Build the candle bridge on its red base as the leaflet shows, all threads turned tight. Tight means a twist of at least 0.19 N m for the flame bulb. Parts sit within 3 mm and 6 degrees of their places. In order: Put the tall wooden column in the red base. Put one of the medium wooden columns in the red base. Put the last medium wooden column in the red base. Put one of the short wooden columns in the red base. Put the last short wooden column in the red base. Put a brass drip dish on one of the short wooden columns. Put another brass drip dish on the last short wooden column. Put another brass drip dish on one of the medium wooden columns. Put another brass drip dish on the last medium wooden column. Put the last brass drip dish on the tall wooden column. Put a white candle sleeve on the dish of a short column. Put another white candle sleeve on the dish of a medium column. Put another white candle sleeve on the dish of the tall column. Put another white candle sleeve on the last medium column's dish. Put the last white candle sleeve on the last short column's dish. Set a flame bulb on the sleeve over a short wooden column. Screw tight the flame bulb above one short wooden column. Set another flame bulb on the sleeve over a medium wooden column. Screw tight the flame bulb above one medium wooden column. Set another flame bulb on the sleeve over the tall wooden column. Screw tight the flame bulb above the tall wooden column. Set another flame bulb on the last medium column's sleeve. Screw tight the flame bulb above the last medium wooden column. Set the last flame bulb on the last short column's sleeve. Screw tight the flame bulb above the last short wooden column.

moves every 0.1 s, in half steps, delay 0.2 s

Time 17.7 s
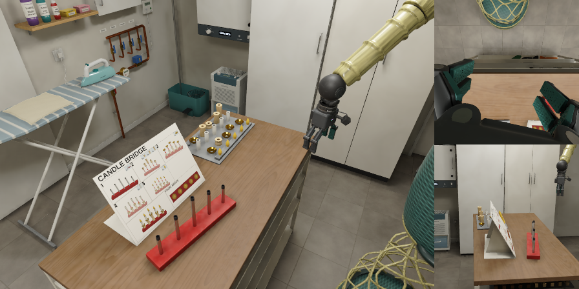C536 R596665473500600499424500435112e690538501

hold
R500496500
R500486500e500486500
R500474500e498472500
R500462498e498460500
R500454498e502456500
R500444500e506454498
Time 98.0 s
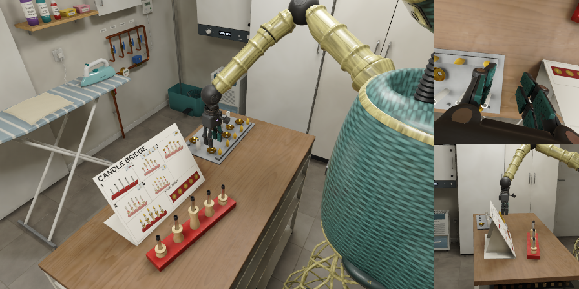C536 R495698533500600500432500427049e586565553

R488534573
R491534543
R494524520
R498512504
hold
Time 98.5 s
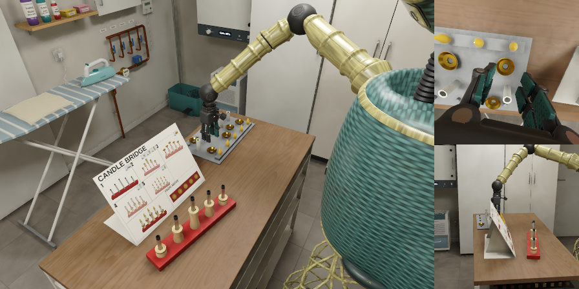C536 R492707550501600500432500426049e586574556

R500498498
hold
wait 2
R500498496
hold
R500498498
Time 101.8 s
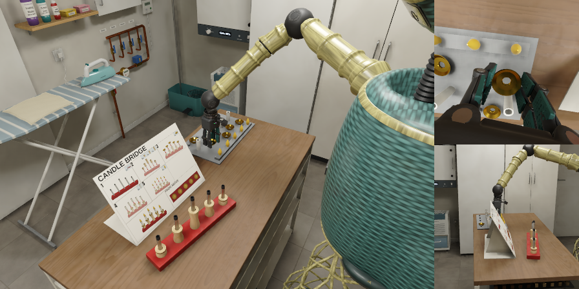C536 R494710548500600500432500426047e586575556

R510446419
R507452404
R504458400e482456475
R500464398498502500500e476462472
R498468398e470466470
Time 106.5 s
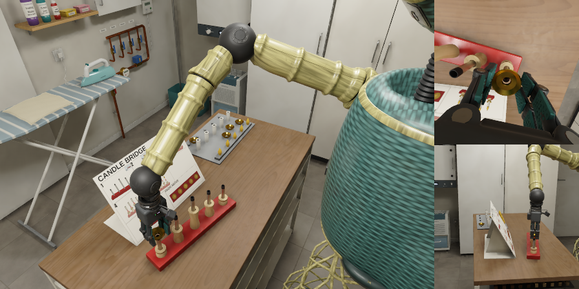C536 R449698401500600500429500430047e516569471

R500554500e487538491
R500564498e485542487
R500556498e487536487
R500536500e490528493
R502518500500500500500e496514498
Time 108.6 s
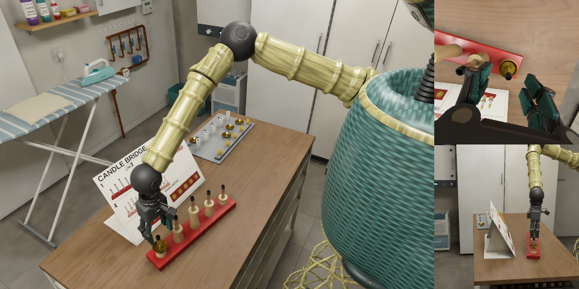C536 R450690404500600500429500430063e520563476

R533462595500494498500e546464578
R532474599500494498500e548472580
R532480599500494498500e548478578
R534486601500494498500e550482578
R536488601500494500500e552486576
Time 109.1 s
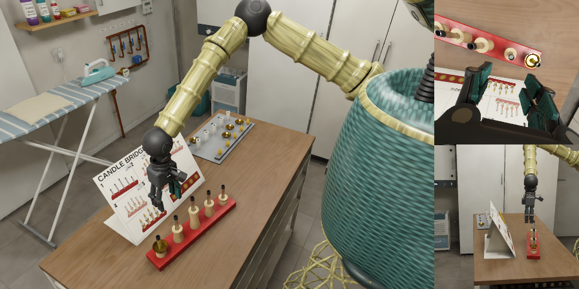C536 R459678427500600500432500427063e533553497

R536492603e554490574
R536494603502496498500e557494573
R534496601502494498500e557496569
R534498601500494498500e557498567
R534500601500494500500e559500565
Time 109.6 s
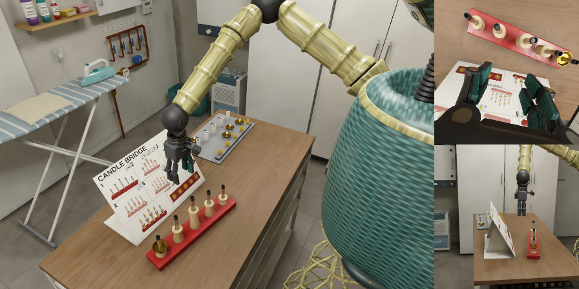C536 R469676455500600500436500423063e548550517

R534502601500494500500e561504563
R534504601502494500500e561508561
R534504601502494498500e562508559
R536506601500494498500e562510555
R534508599500494500500e562512551
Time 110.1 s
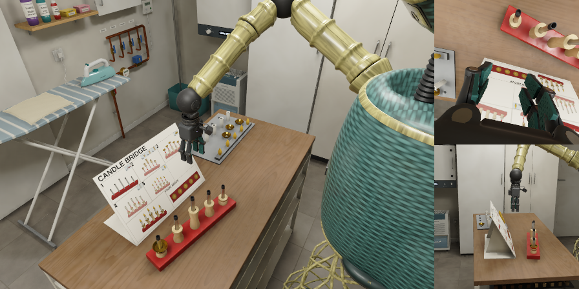C536 R478676482500600500441500420063e566552534

R534510599502494500500e562514549
R534508601502494500500e563516547
R534510599500494498500e561518543
R534512599500494498500e559520541
R534514599502496500500e559522539
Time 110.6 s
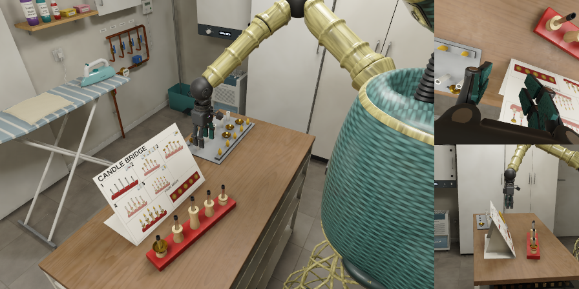C536 R488679509500600500445499416063e583556548

R534516599502496500500e557520535
R534518599500494500500e556526532
R534518599500494500500e554526530
R535520597502494498500e550528528
R533522597502494498500e544530525
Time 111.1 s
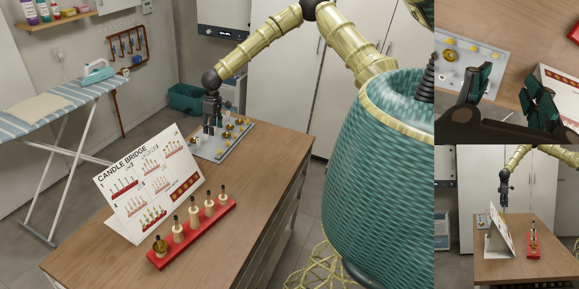C536 R498683536500600499450499413063e599563557

R535526597502494500500e542530523
R533528595502494500500e540530521
R533534595502494500500e535534519
R533540593500496500500e529534516
R530546585500496500500e521538516
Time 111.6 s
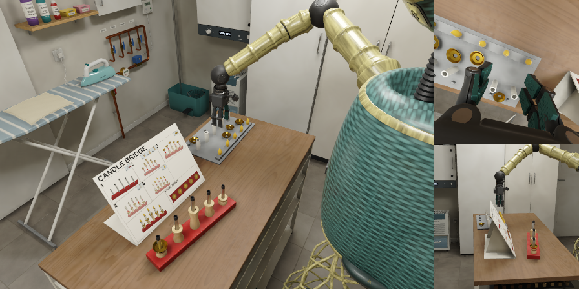C536 R507690563500600500455500411063e611572563

R524554572e511540513
R518554554e501534508
R510546529e496528506
R503530508
hold
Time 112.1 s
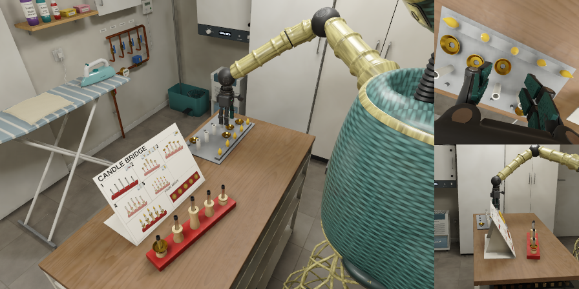C536 R514704582500600499457499410063e613581566

R500500498
R500498498
hold
hold
hold
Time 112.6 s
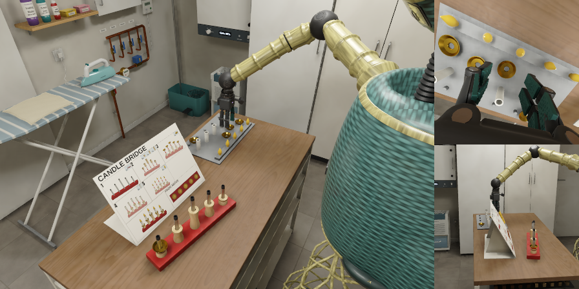C536 R515707583500600500457500410063e613582567

R500498496
hold
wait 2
R496514498
R494532500
R496548500
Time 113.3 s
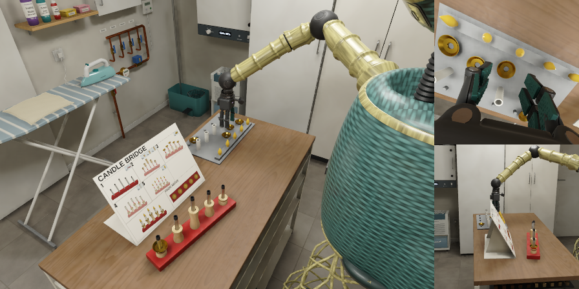C536 R515707583500600500457500410063e612583567

R498558500
R500562500e482538503
R500558498
R500548498
R498532498
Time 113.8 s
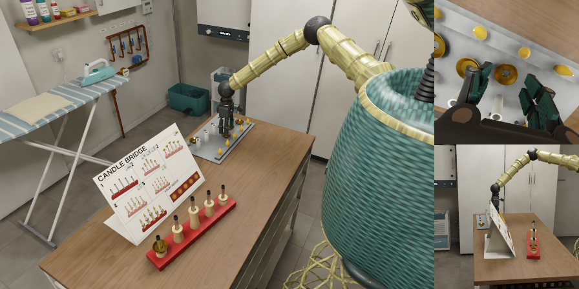C536 R514721583500600499457500410063e606591567

R500514498
hold
hold
hold
R498500498500498500460
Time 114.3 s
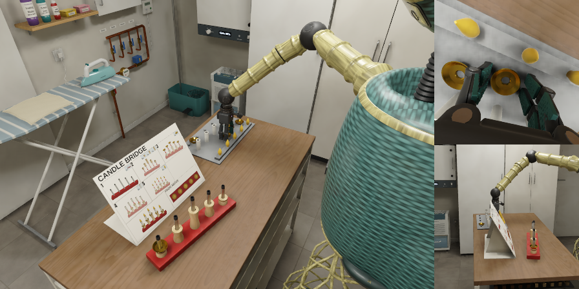C536 R514727583500600500457500410063e605593567

R498500498500498500460
R500498498500500500460
R500498500500500500460
R500496500500500500490
R500478498500500500490
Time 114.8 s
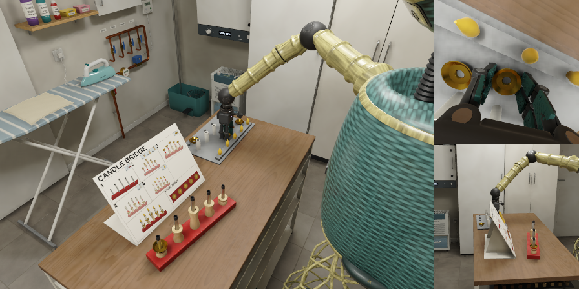C536 R514727583500600500458500409049e605593567

R500456498502500500490
R500428498e526462500
R500410496e534458501
R497410482e530456498
R497424462498502498500
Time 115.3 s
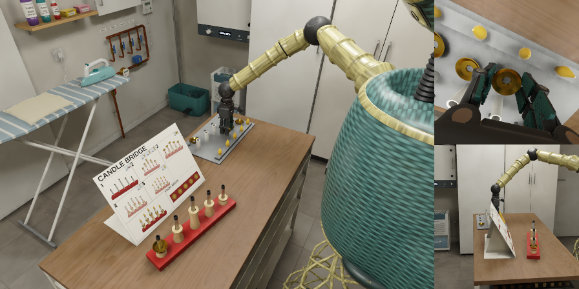C536 R514714583500600501458500409049e610585567

R495444431
R493456405500504500500e501460490
R492466393500504500500e495466490
R494472391498504500500
R492478391498504500500
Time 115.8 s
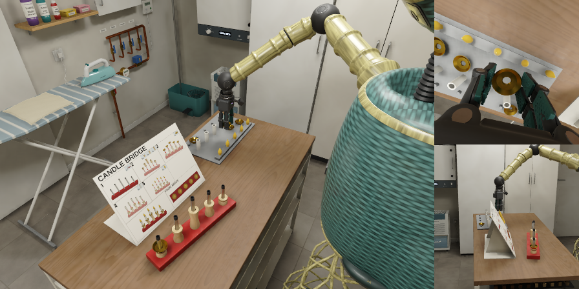C536 R512699563500600501455500410049e612574564

R493482389500504500500e469466482
R493484389500504500500e469474484
R492484391498504500500e463476481
R493486389498504500500e456474476
R492488391498504500500e454474474
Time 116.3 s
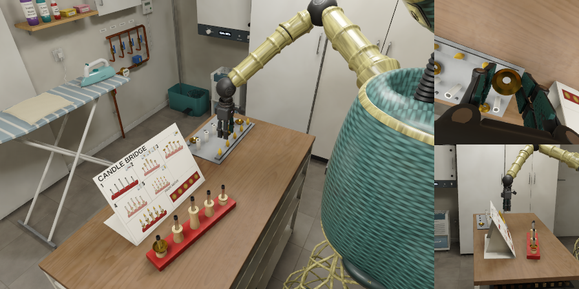C536 R511694534500600501452500412049e604565559

R493488389498504500500e450476472
R495488389500504500500e446476470
R495490389500504500500e441478465
R493490389498504500500e439478463
R493492389498504500500e437480459
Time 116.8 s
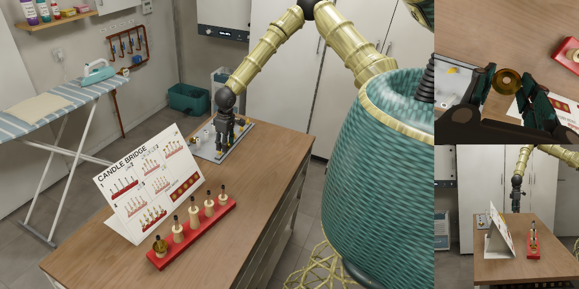C536 R509691504500600501449501414049e589558551

R493494389498504500500e435482455
R495496389500504500500e432486451
R495496389e430488448
R492502393498502500500e430492446
R494508401498502500500e434498449
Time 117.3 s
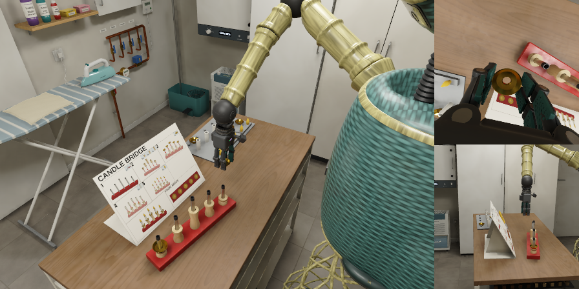C536 R507689475500600501446501416049e570553538

R497518432498502500500
R499522458
R499514484
R500504496
hold
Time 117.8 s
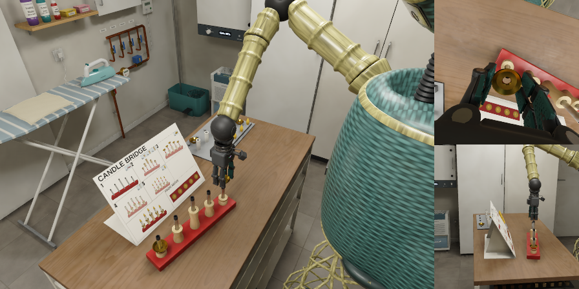C536 R505693458500600500444500417049e557554529

R500500500
hold
hold
hold
R500500502
hold
